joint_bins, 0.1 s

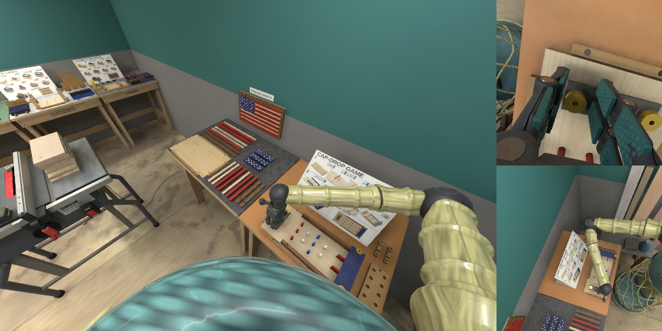R joints 72 39 77 123 -115 -78 34, 519 -51 902, 0 0 -100, 81 -58 0, 36. Torso joints 836. Base. Camera 130 12 1686, 69 11 -72, 16 -99 0

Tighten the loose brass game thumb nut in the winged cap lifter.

129 129 132 131 131 124 140 172 129 128 128 128
